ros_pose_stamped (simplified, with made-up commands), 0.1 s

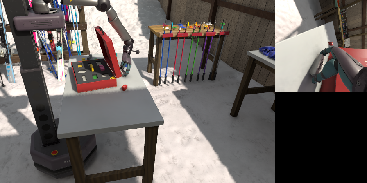R 519 -77 805, -50 -2 -87, 4 -100 0, 94, tips 15 -8 124, 24 101 126, 6 101 126, -10 40 66, -22 39 60. Base. Camera 83 -1382 1471, 34 78 -52, 92 -38 3
pose: {position: {x: 0.5194, y: -0.0771, z: 0.8045}, orientation: {x: 0.966, y: 0.018, z: -0.258, w: 0.004}}
gripper: {position: 0.0939}
thumb: {thumb_x: 0.0148, thumb_y: -0.0078, thumb_z: 0.1243}
index: {index_x: 0.0238, index_y: 0.1007, index_z: 0.1257}
middle: {middle_x: 0.0064, middle_y: 0.1014, middle_z: 0.1256}
ring: {ring_x: -0.0096, ring_y: 0.0404, ring_z: 0.0663}
little: {little_x: -0.0215, little_y: 0.0395, little_z: 0.0596}
base: {forward: 0.0000, left: 0.0000, turn_left: 0.000}

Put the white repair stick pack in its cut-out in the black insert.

pose: {position: {x: 0.5191, y: -0.0768, z: 0.8018}, orientation: {x: 0.966, y: 0.018, z: -0.258, w: 0.004}}
gripper: {position: 0.0942}
thumb: {thumb_x: 0.0148, thumb_y: -0.0082, thumb_z: 0.1246}
index: {index_x: 0.0237, index_y: 0.1009, index_z: 0.1256}
middle: {middle_x: 0.0063, middle_y: 0.1016, middle_z: 0.1256}
ring: {ring_x: -0.0096, ring_y: 0.0404, ring_z: 0.0659}
little: {little_x: -0.0216, little_y: 0.0395, little_z: 0.0593}
base: {forward: -0.0002, left: 0.0001, turn_left: 0.000}
